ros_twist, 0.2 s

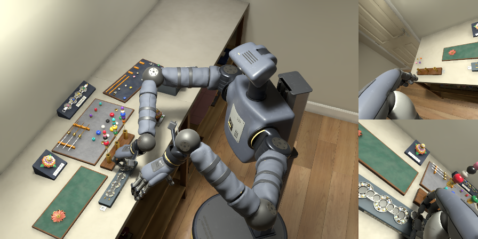R 585 -77 43, 3 -2 -100, 79 -62 3, 5, tips 17 34 106, 18 64 108, 6 45 64, -10 42 57, -22 41 52. L 531 301 374, 0 0 -100, -100 0 0, 96, tips 15 12 123, 21 -106 124, 4 -106 125, -13 -107 122, -28 -104 102. Base. Camera 676 1073 1420, -20 -69 -69, -96 27 1

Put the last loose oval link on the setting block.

right_twist: {linear: {x: 0.000, y: 0.000, z: 0.000}, angular: {x: 0.00, y: 0.00, z: 0.00}}
right_gripper: {position: 0.000}
right_thumb: {thumb_x: 0.000, thumb_y: 0.000, thumb_z: 0.000}
right_index: {index_x: 0.000, index_y: 0.000, index_z: 0.000}
right_middle: {middle_x: 0.000, middle_y: 0.000, middle_z: 0.000}
right_ring: {ring_x: 0.000, ring_y: 0.000, ring_z: 0.000}
right_little: {little_x: 0.000, little_y: 0.000, little_z: 0.000}
left_twist: {linear: {x: 0.000, y: 0.000, z: 0.000}, angular: {x: 0.00, y: 0.00, z: 0.00}}
left_gripper: {position: 0.096}
left_thumb: {thumb_x: 0.000, thumb_y: 0.000, thumb_z: 0.000}
left_index: {index_x: 0.000, index_y: 0.000, index_z: 0.000}
left_middle: {middle_x: 0.000, middle_y: 0.000, middle_z: 0.000}
left_ring: {ring_x: 0.000, ring_y: 0.000, ring_z: 0.000}
left_little: {little_x: 0.000, little_y: 0.000, little_z: 0.000}
cmd_vel: {linear: {x: 0.000, y: 0.000}, angular: {z: 0.00}}
